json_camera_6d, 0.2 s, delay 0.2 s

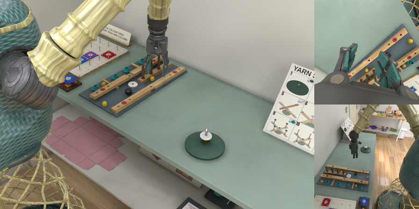R -3 -151 1749, -2 80 59, -98 -14 15, 59. Base. Camera 1109, 2 -80 -60
{"arm": {"position": [-0.003, -0.151, 1.749], "rotation": [-0.200, 0.579, -0.791, -0.980, -0.137, 0.147], "gripper": 0.059}, "base": [0.000, 0.000, 0.000]}

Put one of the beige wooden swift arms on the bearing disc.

{"arm": {"position": [-0.057, -0.205, 1.807], "rotation": [-0.404, 0.541, -0.738, -0.914, -0.261, 0.309], "gripper": 0.059}, "base": [0.000, 0.000, 0.000]}
